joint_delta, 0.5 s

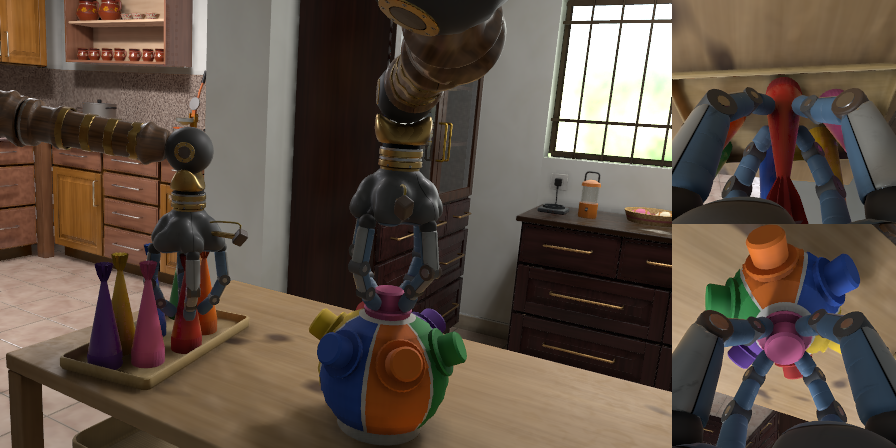R joints 14 64 -93 75 66 -80 -42, 695 55 203, 0 0 -100, -28 96 0, 41, tips 0 -30 180, 31 0 180, 0 31 180, -30 0 180. L joints -89 -47 65 105 42 -83 110, 490 406 89, 0 0 -100, -10 -99 0, 35, tips 0 26 179, 27 0 179, 0 -28 179, -28 0 179. Torso joints 591. Camera 228 -653 466, 46 87 -19, 89 -46 6

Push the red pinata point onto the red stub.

R500500500501500499501481t500534480i458500471m500458472r542500472 L502499500502500500500481t500487494i482500491m500518491r519500491
